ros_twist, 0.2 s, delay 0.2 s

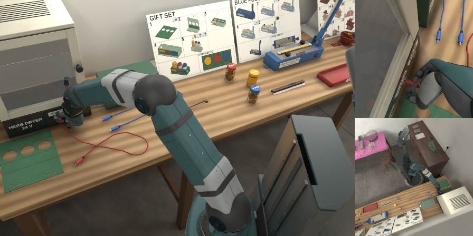R 638 -363 32, 84 -5 -54, -53 -32 -79, 1, tips 17 34 106, 19 55 108, 7 46 63. Base. Camera 208 396 858, 0 -71 -70, -100 -6 6

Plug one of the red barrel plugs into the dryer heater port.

twist: {linear: {x: 0.011, y: -0.020, z: 0.005}, angular: {x: 0.00, y: 0.00, z: 0.00}}
gripper: {position: 0.000}
thumb: {thumb_x: 0.000, thumb_y: 0.000, thumb_z: 0.000}
index: {index_x: 0.000, index_y: 0.000, index_z: 0.000}
middle: {middle_x: 0.000, middle_y: 0.000, middle_z: 0.000}
cmd_vel: {linear: {x: 0.000, y: 0.000}, angular: {z: 0.00}}
